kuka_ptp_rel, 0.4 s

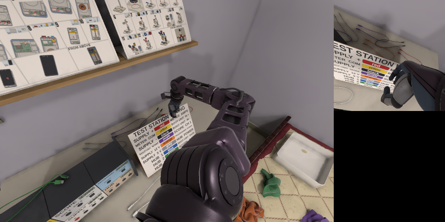R joints -47 69 41 85 78 -76 32, 264 -540 1105, -30 46 -84, 56 -63 -54, 9, tips 14 24 91, 15 55 92, 5 36 62, -8 34 55, -18 33 50. Torso joints 920. Base. Head -65 44. Camera 84 -79 1645, 30 -64 -70, -91 -42 0

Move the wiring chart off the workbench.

PTP_REL {A1 -3.46, A2 26.80, A3 -22.65, A4 -10.95, A5 26.35, A6 21.40, A7 -15.95}
GRIP(8.9)
SET_torso({t1 -2.0})
